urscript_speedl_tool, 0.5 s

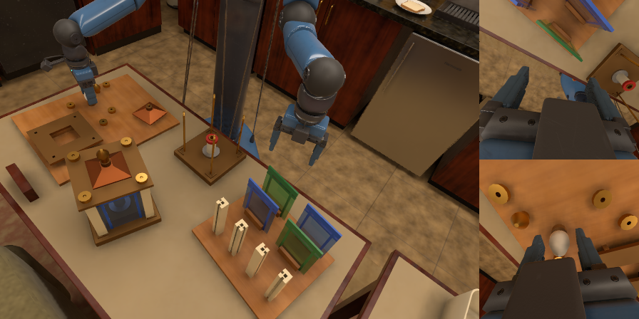R -426 715 813, 0 100 0, 58 0 -81, 53. L 207 543 484, 0 100 0, -93 0 36, 94. Base. Camera 765, 10 77 63, 99 -13 0

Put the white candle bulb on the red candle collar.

speedl(in_tool([0.000, -0.001, 0.008, 0.00, 0.00, 0.00]), a=5) # right
rq_move(221) # right
speedl(in_tool([0.000, 0.000, 0.000, 0.00, 0.00, 0.00]), a=5) # left
rq_move(0) # left
set_base([0.000, 0.000, 0.000])
